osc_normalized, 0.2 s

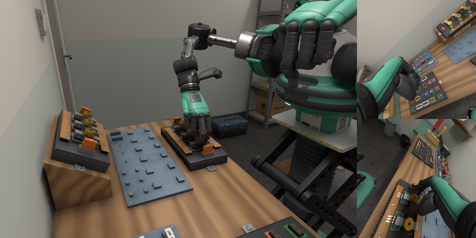R 430 -61 72, 0 1 -100, 14 99 1, 30, tips 15 24 124, 24 69 125, 7 70 125, -10 40 65, -22 39 59. L 431 242 305, 0 0 -100, -100 1 0, 0, tips 21 -44 81, 17 -48 125, 6 -43 74, -10 -40 66, -22 -38 60. Base. Camera 736 500 387, -36 -85 -38, -92 39 0

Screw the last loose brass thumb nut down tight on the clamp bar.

[0.005, -0.003, 0.001, 0.001, 0.004, 0.668, 0.38, 0.000, 0.000, 0.000, 0.000, 0.000, 0.000, 0.000, 0.000, 0.000, 0.000, 0.002, 0.007, 0.000, 0.000, 0.000, 0.000, 0.000, 0.000, 0.000, 0.000, 0.000, 1.00, 0.000, 0.000, 0.000, 0.000, 0.000, 0.000, 0.000, 0.000, 0.000, 0.000, 0.000, 0.000, 0.000, 0.000, 0.000, 0.000, 0.000, 0.000]
